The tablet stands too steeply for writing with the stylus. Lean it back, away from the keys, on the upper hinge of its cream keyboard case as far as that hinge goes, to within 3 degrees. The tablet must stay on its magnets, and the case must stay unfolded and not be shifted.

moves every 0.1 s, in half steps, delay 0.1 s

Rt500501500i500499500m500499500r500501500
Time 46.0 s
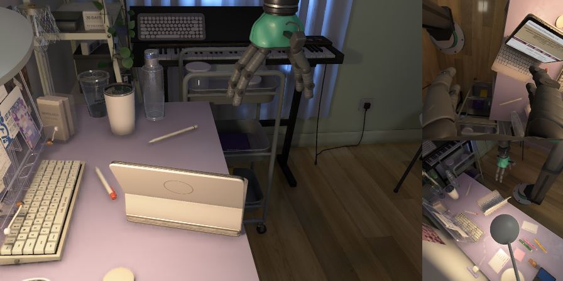C530 R533568414500600500404500473126t518426647i518574647m482574647r482426647e557506418

R497500498497498501500t500509500i500491500m500491500r500509500
R490500497495494501500t500512500i500488500m500488500r500512500
R485500493492488502500t500511500i500489500m500489500r500511500
R477498491488482504500t500508499i500490499m500490499r500510499
R471498487484478507500t500506500i500489500m500489500r500511500
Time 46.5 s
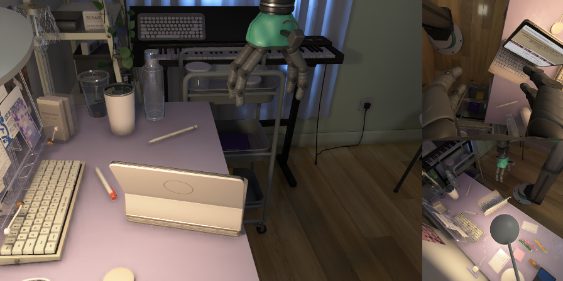C530 R530568413499600495406497467106t518439647i518561647m482561647r482439647e556506419

R465496484481474507500t500505500i500489500m500489500r500511500
R464494483479472508500t500506500i500488500m500488500r500512500
R461492483478472510500t500507500i500489500m500489500r500511500
R461490483478472513500t500508500i500489500m500489500r500511500
R464486483480472514500t500508500i500488500m500488500r500512500
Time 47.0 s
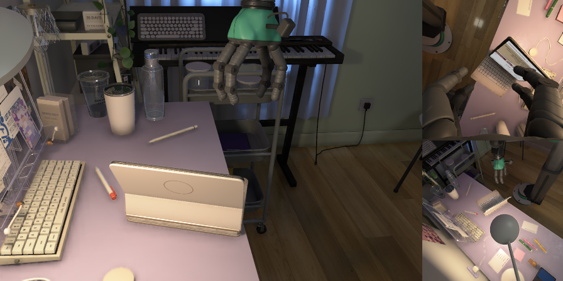C530 R520566408495597476418482446079t518449647i518544647m482544647r482456647e549506425

R464484483480472514500t500509500i500488500m500488500r500512500
R461484483480472514500t500509500i500488500m500488500r500512500
R461484483481474516500t500510500i500488500m500488500r500512500
R462480482481474516500t500512500i500487500m500487500r500513500
R463478484481474516500t500512500i500488500m500488500r500512500
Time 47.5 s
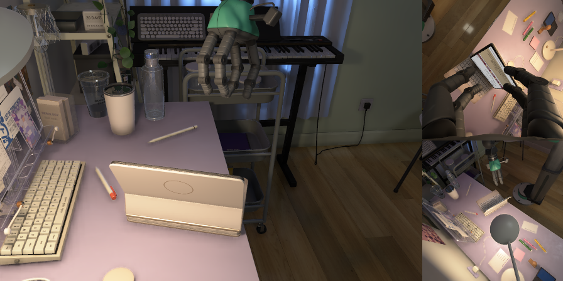C530 R510561402491590456438461432047t518464647i518526647m482526647r482474647e541506430

R461476483480476518500t500512500i500494500m500494500r500506500
R462474482479476520500t500513500i500495500m500495500r500505500
R464474483480476521500t500502499i500496499m500496499r500504499
R461472483480476521500t500508497i500485495m500485495r500515495
R461470483482478522500t500505500i500499500m500499500r500501500
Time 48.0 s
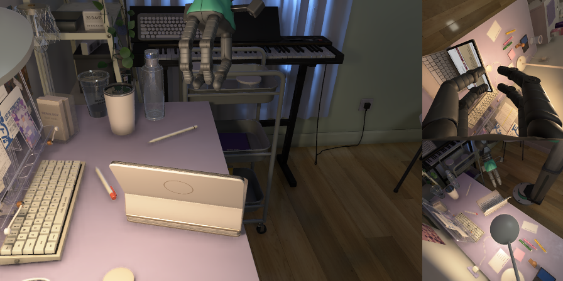C530 R499554397488578438464439430021t518479646i518515646m482515646r482485646e532506435

R465470484483480520500t500507498i500493497m500493497r500507497
R470472484484484518500t500512496i500487494m500487494r500513494
R476478490488488516500t500500501i500505501m500505501r500495501
R484484492493490512500
R491490495496494507500m500509503r500491503
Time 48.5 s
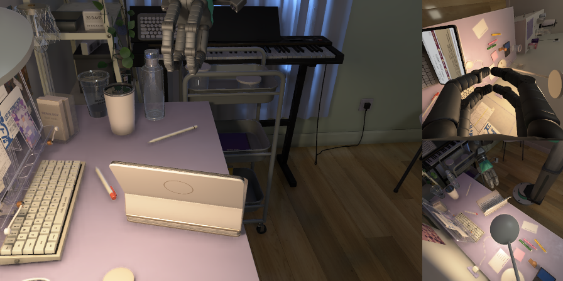C530 R491547393487566426486425435004t518488645i518507644m482509644r482491644e524506439

hold
R500498500i500502501
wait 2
R500502500
R500512500e500512500
R498524499e499526502
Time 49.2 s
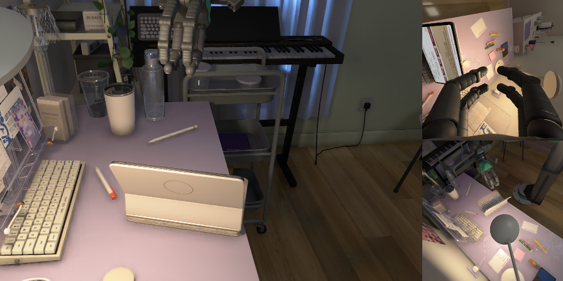C530 R490547393487565425489424436016t518485647i518516647m482515646r482485646e523506439

R498538499e498536499
R500548500e499542497
R500556500e500544496
R500554500e499544497
R500552500e499544497
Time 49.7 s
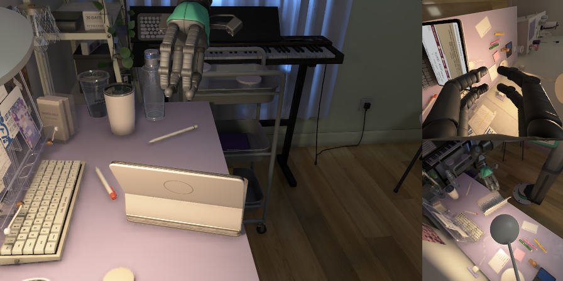C530 R490558392487566426489425435016t518485647i518516647m482515646r482485646e523516438

R500550500e500544500
R500550500e500544500
R500550500e500544500
R500550500e500544500
R500550500e500544500
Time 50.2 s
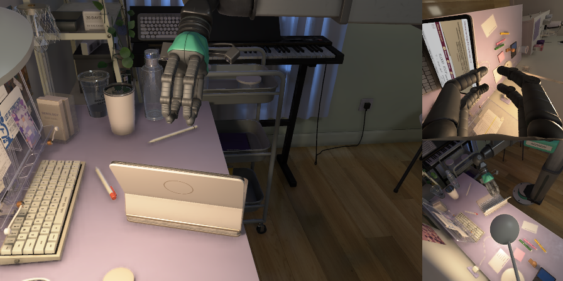C530 R490571392487566426489425435016t518485647i518516647m482515646r482485646e523529438

R500550500e500544500
R500550500e500544500
R500550500e500544500
R500548500e500544500
R500540500e500544504
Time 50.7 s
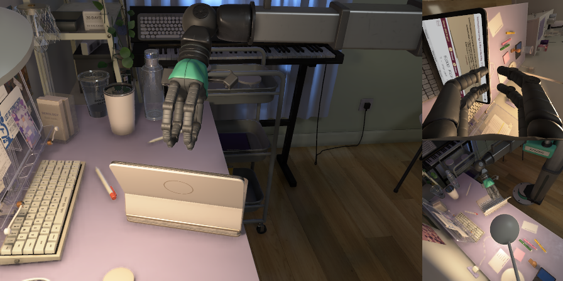C530 R490583392487566426489425435016t518485647i518516647m482515646r482485646e523541438

R500528500e501534505
R500514500e501516503
hold
hold
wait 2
R499504495
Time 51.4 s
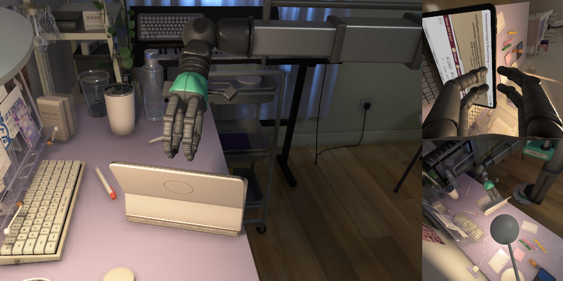C530 R490588392487565425489424436016t518485647i518516647m482515646r482485646e523548439

R497508489504500498500
R496512484508500498500
R497512482510500499500
R499514483510500499500
R498514487510502499500
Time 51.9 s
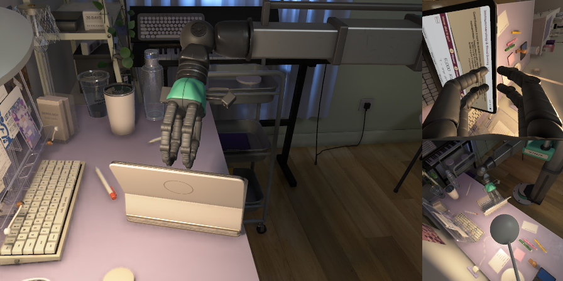C530 R489591389487569429488428432016t518485647i518516647m482515646r482485646e522548434

R497514489510500499500
R499512490508500498500
R497510489507500497500
R497508489505500499500
R497508489504500500500m500498500
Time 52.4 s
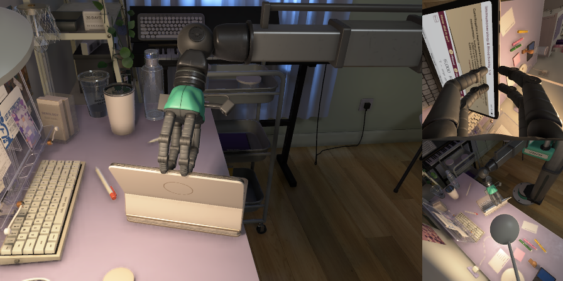C530 R489594386488574434487433427018t518485647i518518647m482518647r482485646e521548429

R497506489504500500500r500499501
R498506492i500497499m500497500
R497504493503500499500i500496499m500496499
Rr500498501
R499502497i500495499m500495499
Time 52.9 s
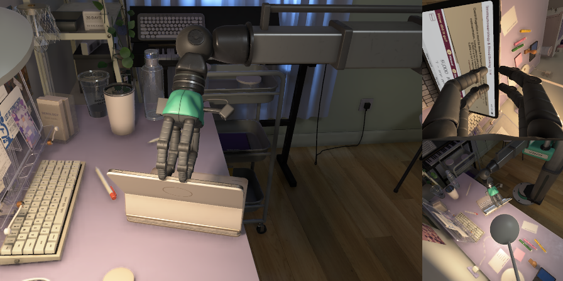C530 R488595384488576436487435425018t518484647i518519647m482519647r482485646e521548425

Ri500494498m500494498
hold
Rt500495500i500498498m500498498r500493501
R500498500498500499500t500486500i500508498m500508498r500482501
R500494500496500500500t500477500i500519499m500519499r500471501
R499490502493500500500t500475500i500529499m500529499r500467499
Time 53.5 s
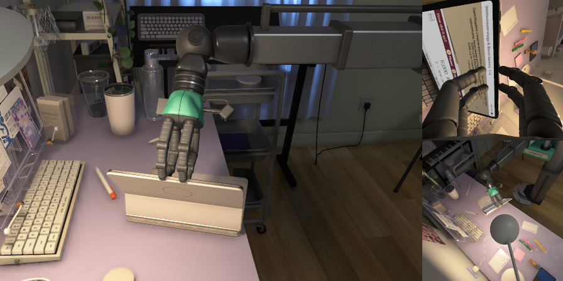C530 R488595384488576436487435425025t518479647i518519646m482519646r482480646e521548425

R500486504490500501500t500475500i500530500m500530500r500474499
R502482508487500502500t500475499i500528500m500528500r500477499
R502478515486498503500t500475499i500526500m500526500r500478500
R506476529485498502500t500480500i500521500m500521500r500481500
R507476542485500502500
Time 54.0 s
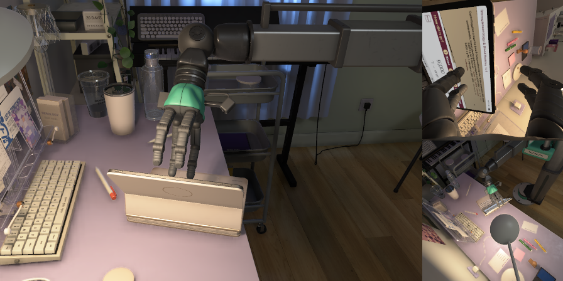C530 R489591385487569429488428432107t518438647i518561647m482561647r482438647e521548430

R512478554486500503500
R512482566489500503500t500498500
R513488571493500500500t500499499
R512492568496500500500t500500499
R511494558497500501500t500501500
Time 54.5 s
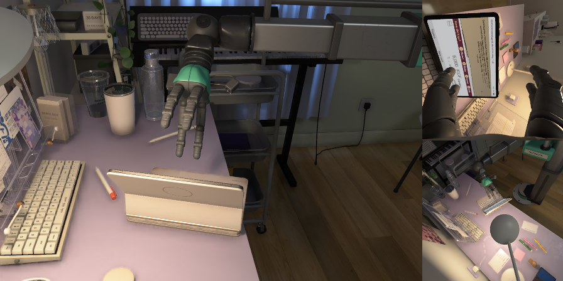C530 R491586401486561422489420440126t518426647i518574646m482574646r482426646e525548448

R509498547
R506500525500500500500
R500500507
hold
hold
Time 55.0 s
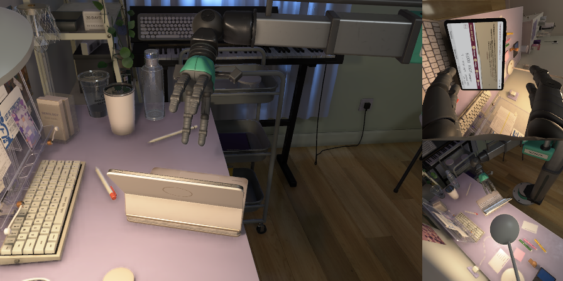C530 R493585411486559421490419442126t518427647i518574646m482574646r482426646e527548457

hold
hold
hold
hold
hold
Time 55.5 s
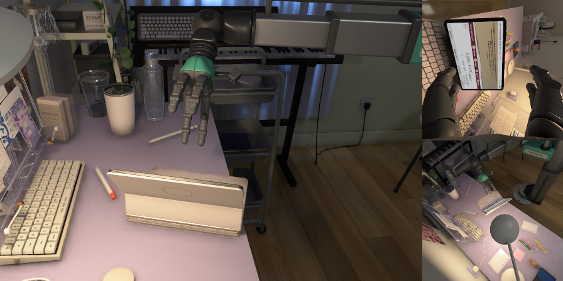C530 R493585411486559421490420442126t518427647i518574646m482574646r482426646e527548457

hold
hold
hold
hold
hold
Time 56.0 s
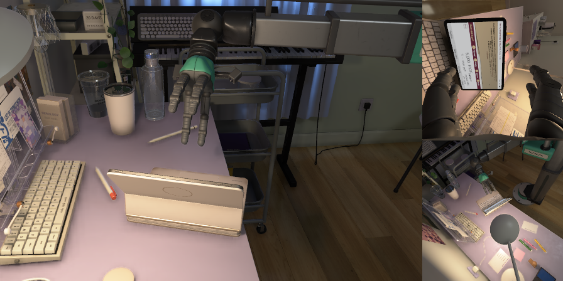C530 R493585411486559421490420442126t518427647i518574646m482574646r482426646e527548457

done
